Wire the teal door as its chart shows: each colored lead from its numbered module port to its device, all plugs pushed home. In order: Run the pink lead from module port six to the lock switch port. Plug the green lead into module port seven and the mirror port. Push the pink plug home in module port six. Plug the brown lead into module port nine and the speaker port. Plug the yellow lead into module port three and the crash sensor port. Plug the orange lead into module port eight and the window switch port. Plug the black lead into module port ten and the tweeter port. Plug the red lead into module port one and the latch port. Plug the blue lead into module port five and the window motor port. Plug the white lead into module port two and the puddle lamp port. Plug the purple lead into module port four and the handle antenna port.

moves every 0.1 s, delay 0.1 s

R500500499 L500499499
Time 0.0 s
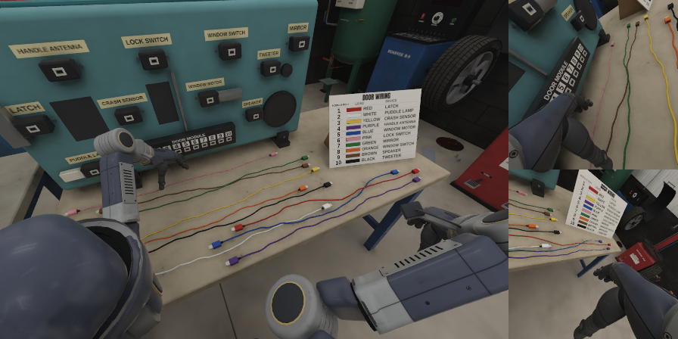C544 R591609302500600500547500589096t515488623i521606624m504606625r487607622l472604602e520600266 L430629374500600500454500411096t515512623i521394624m504394625r487393622l472396602e429621292 E528543

Lt507496501i500497499m500499500
Lt537474501i501491496m500491499r500496499
Lt557443487i503475486m500478495r499487495l497496497
Lt549419466i505470479m500462483r497472485l494491493
R501499498 Lt509414454i504473478m500465480r496470480l490484486
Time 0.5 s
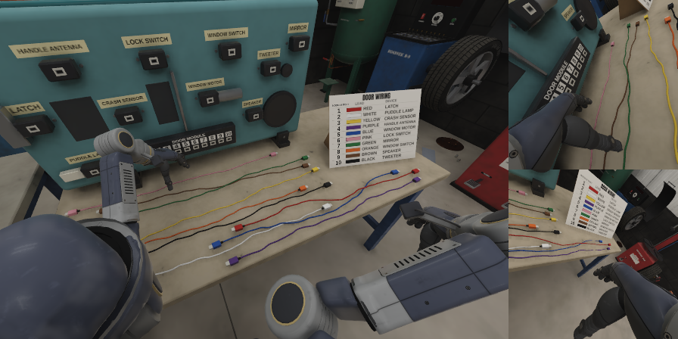C544 R591609302500600500547500589096t515488623i521606624m504606625r487607622l472604602e520600266 L430629374500600500454500411081t566473618i523378616m504376622r487383618l470394602e429621292 E528543

Lt485441465i503485485m500479484l491484485
Lt479471484i501495495m501492492r498491492l495493493
Lt488491497i501497497m501500499l498498497
Lt494502506i501506506m500529517r500512510l499502501
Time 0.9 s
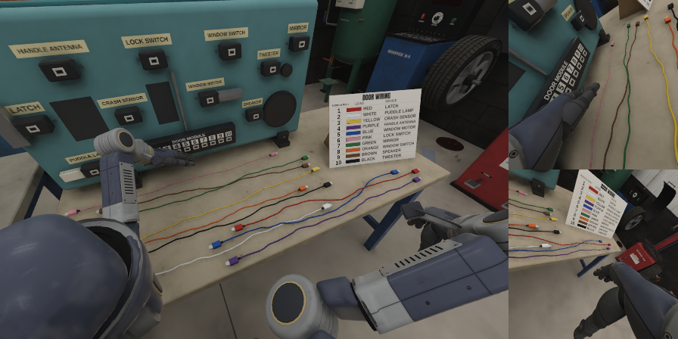C544 R591609302500600500547500589096t515488623i521606624m504606625r487607622l472604602e521600266 L430629374500600500454500411029t561400576i526361602m504349606r483357600l462381590e429621292 E528543

Lt491511513i502517513m500583514r503557522l502525513
Lt484517515i502524517m501605472r506597495l511566504
Lt476515511i502514509m501573442r506586453l516576470
Lt478509505i501508504r502543440l511547450
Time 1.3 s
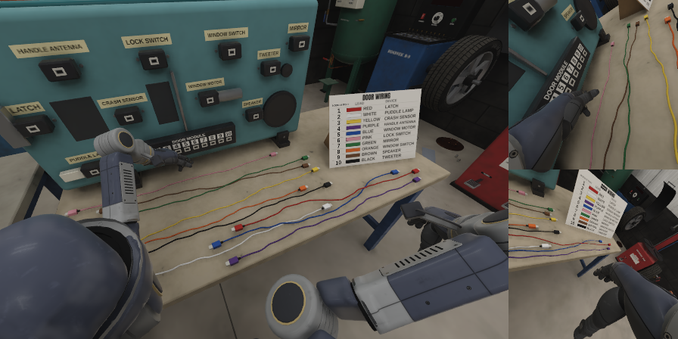C544 R591609302500600500547500589096t515488623i521606624m504606625r487607622l472604602e521600266 L430629374500600500454500411000t551415593i529380617m505452602r489441611l470434603e429621292 E528543

Li500504502l506512462
Lt496506495i500507503m500500493r501499488l502499486
Lt502507498m500499495r500499496l501500496
Rt507504501i500503499m500501500 Lt501503499l501500498
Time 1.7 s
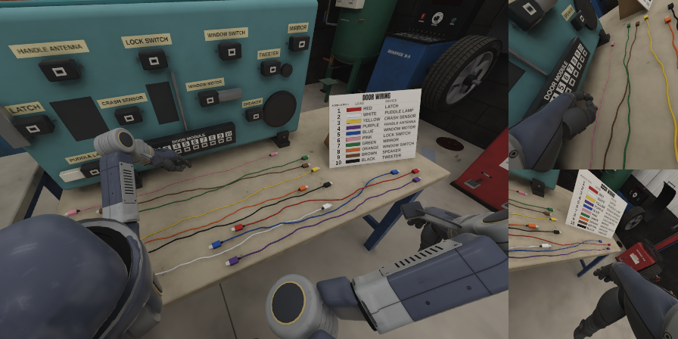C544 R591609302500600500547500589096t515488623i521606624m504606625r487607622l472604602e521600266 L430629374500600500454500411000t533418594i529388620m505461567r490463560l478463556e429621292 E528543

Rt537527501i501509496m500509499r500504499 Lt500503500m500499498r500500499
Rt557557487i503525486m500522495r499513495l497504497 Lt499502500
Rt549581466i505530479m500538483r497528485l494509493
Rt509585453i504527478m500534480r496530480l490516486
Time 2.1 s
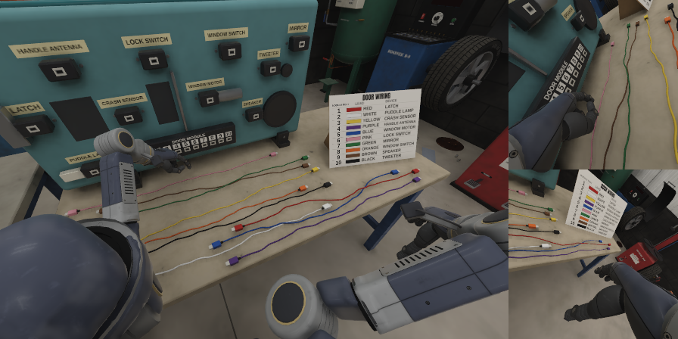C544 R591609302500600500547500588081t566527618i523622616m504624622r487616618l470606602e521600266 L430629374500600500454500411000t533422594i529390621m505460564r490462559l478463555e429621292 E528543

Rt485559465i503515485m501521484l491516485
Rt480529482i501505495m501508492r498509492l495507493
Rt488509496i501503497m500501499l498502497
Rt494497506i501494506m500470520r500488510l499498501
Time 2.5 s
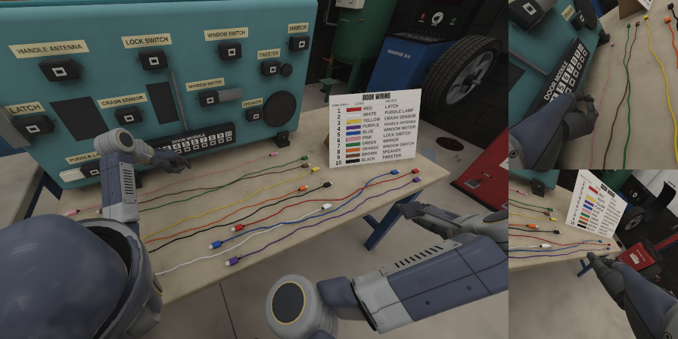C544 R591609302500600500547500589030t561600576i526639602m505652603r483643600l462619591e521600266 L430629374500600500454500411000t532422594i529390621m505460564r490462559l478463555e429621292 E528543

Rt492489513i502483513m500415516r503439521l502475513
Rt485483516i502476517m501395473r506402492l511434504
Rt478481514i502486509m501427443r506416449l516424470
Rt482491504i501489506r503461440l511453450
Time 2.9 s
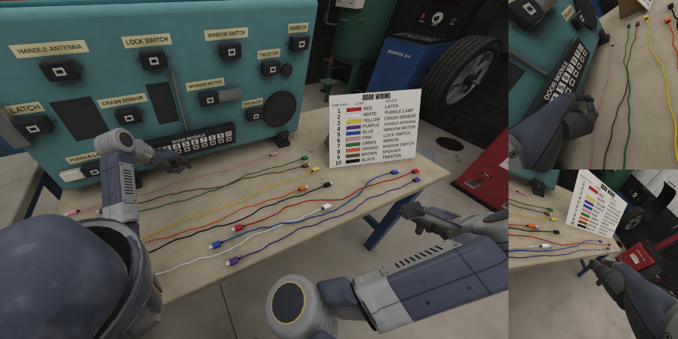C544 R591609302500600500547500589000t546587592i529620617m505549601r489556609l470566603e521600266 L430629374500600500454500411000t532422594i529390621m505460564r490462559l478463555e429621292 E528543

Rt491495502i500492504l506488462
Rt498498499m500500493l502501486
Rt500497500m500501495l501500496
R500498499i500499500m500501496l501500498 L501497499
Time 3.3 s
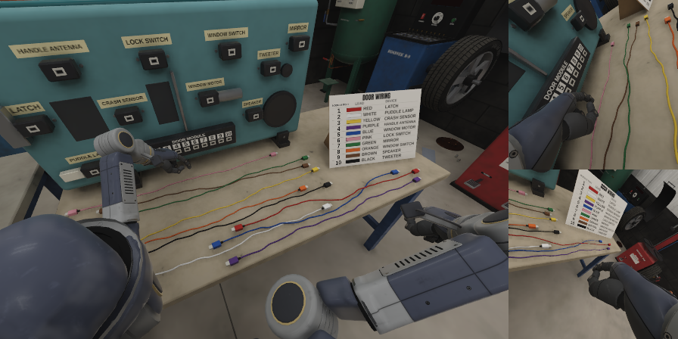C544 R591609302500600500547500589000t533580594i529611622m505540567r490538559l478537556e521600266 L430629374500600500454500411000t532422594i529390621m505460564r490462559l478463555e429621292 E528543

R500492499e500492500 L501491499e500492500
R500484499e500484499 L500483498e500484500
R501477499e500478501 L500476498e500479501
R501475498e501477502 L500474498e499478502
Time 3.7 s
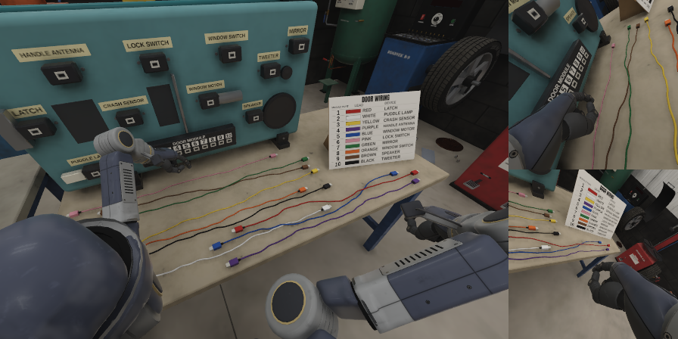C544 R591608302500600500547500589000t533578594i529610621m505540564r490538559l478537555e521598266 L430628374500600500454500411000t532422594i529390621m505460564r490462559l478463555e428620292 E528543

R500475499e501477502 L501475499e499478502
R500478499e500479500 L501478499e500479501
R501479499e500480500 L500478499e500479501
R501481498e500481499 L500479499e500479500
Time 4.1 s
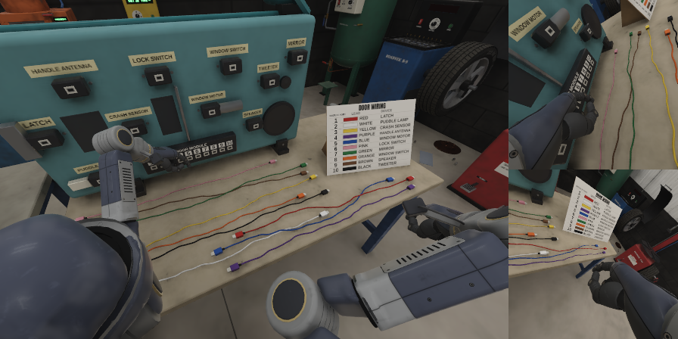C544 R591607302500600500547500589000t533578595i529610621m505540564r490538559l478537555e521597267 L430627374500600500454500411000t532422594i529390621m505460564r490462559l478463555e428620292 E528543

R500480498e500480499 L500479499e500479500
R500479498e500479500 L500479499e500479500
R500480499e500480500 L500480498e500480500
R501485499e499483497 L501484498e501482498
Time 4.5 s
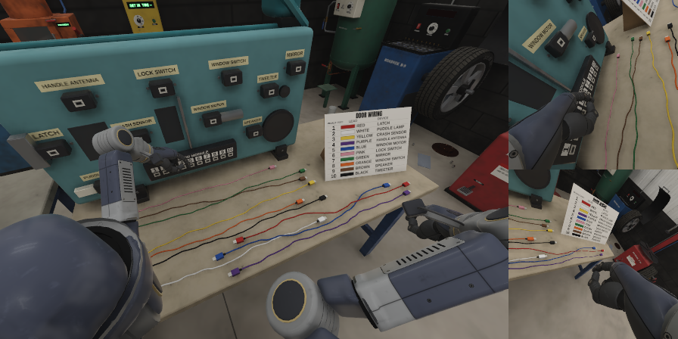C544 R591607302500600500546500589000t533578595i529610621m505540564r490538559l478537555e521598267 L430627374500600500454500411000t532422594i529390621m505460564r490462559l478463555e428620292 E528543

R501492499e499490497 L501492499e502489498
hold
R500500498
L500498499
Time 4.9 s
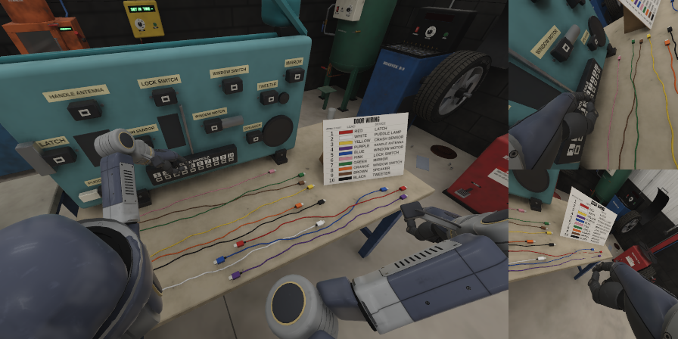C544 R592609302500600500547500589000t533578595i529610621m505540564r490538559l478537555e521600266 L430629374500600500454500411000t532422594i529390621m505460564r490462559l478463555e429622292 E528543

hold
L501498498
R504504495501500500500 L505501497501500500500
R509511491503500499500 L511506496502500499500
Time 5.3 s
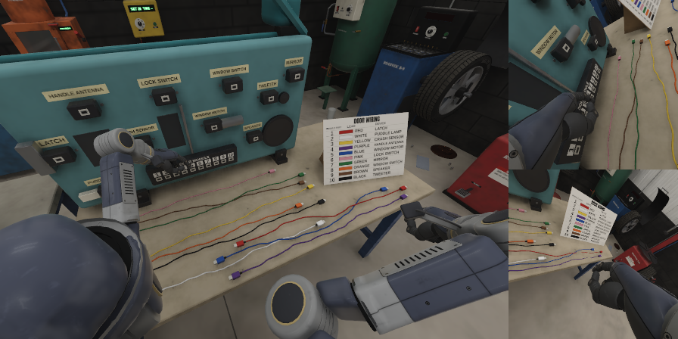C544 R592609302500600500546500589000t533578594i529610621m505540564r490538559l478537555e521600265 L431629374500600500454500411000t532422594i529390621m505460564r490462559l478463555e429622291 E528543

R517521484504500498500 L520512494504500498500
R523530478506500497500 L529518491506500497500
R527535474507500496500e508525483 L534521490507500496500
R529536473508500496500e508524481 L535522489508500496500
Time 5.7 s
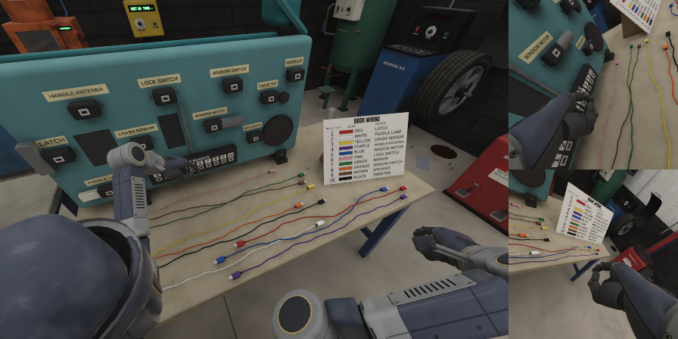C544 R601621294504600508546491588000t533578595i529610621m505540564r490538559l478537555e524610260 L442637371505600508454509412000t532422594i529390621m505460564r490462559l478463555e438629283 E528543

R529537473508500496500e510524480 L535523489508500496500
R528537473507500496500e511523480 L535523490508501496500
R528538473507500496500e511520482 L535523490507501497500
R529538473508501496500 L535523490507500497500
